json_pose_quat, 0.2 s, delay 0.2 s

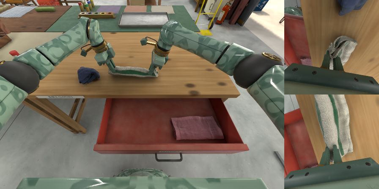R 612 -44 882, 3 30 -95, 100 -8 1, 12. L 628 153 879, -3 -27 -96, 100 -8 -1, 11. Base. Head 0 54. Camera 171 0 1287, 58 0 -81, 0 -100 0
{"right": {"position": [0.612, -0.044, 0.882], "rotation": [0.102, -0.725, -0.671, -0.117], "gripper": 0.012}, "left": {"position": [0.628, 0.153, 0.879], "rotation": [0.087, 0.728, 0.673, -0.103], "gripper": 0.011}, "base": [0.000, 0.000, 0.000], "head": [0.001, 0.951]}

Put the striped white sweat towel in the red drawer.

{"right": {"position": [0.563, -0.042, 0.934], "rotation": [0.025, -0.711, -0.702, -0.026], "gripper": 0.006}, "left": {"position": [0.564, 0.151, 0.933], "rotation": [0.007, 0.710, 0.704, -0.018], "gripper": 0.005}, "head": [0.002, 0.951]}
